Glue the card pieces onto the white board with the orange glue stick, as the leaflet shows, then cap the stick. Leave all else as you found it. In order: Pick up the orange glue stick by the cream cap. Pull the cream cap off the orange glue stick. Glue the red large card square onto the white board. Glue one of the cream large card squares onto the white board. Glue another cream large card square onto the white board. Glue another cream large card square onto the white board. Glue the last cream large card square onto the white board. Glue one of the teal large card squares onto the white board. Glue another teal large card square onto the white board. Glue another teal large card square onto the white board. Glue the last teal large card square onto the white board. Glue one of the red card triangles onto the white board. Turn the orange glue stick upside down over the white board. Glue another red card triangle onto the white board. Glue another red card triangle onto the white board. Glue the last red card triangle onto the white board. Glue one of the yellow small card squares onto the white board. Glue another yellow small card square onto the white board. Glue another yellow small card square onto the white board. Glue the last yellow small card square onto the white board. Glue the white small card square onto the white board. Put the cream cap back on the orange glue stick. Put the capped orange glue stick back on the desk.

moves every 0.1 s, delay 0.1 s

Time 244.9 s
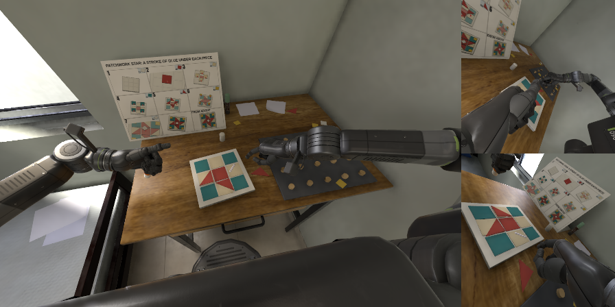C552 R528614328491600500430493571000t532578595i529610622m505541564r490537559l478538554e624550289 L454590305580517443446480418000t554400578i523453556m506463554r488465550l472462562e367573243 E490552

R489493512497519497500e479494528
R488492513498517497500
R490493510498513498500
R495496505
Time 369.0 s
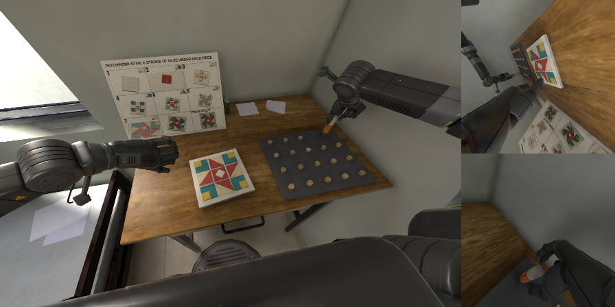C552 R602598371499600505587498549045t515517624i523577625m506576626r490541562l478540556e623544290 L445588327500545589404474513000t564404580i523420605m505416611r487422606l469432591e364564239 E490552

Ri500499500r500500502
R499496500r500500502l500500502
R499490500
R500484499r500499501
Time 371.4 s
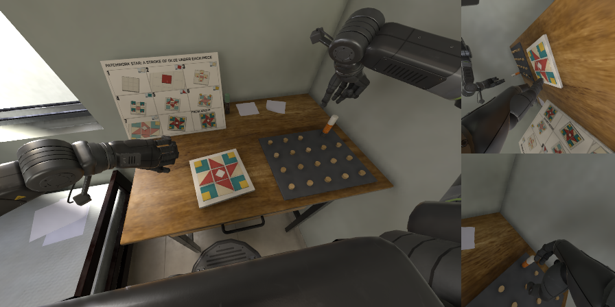C552 R583573364499600506587498549044t515517624i523576625m506576626r490540566l479539560e619534295 L445588327500545589404474513000t564404580i523420605m505416611r487422606l469432591e364562239 E490552

hold
hold
hold
hold
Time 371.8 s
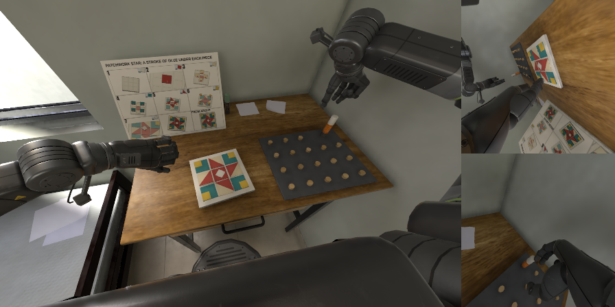C552 R583573364499600506587498549044t515517624i523576625m506576626r490540566l479539560e619534295 L445588327500545589404474513000t564404580i523420605m505416611r487422606l469432591e364562239 E490552

done
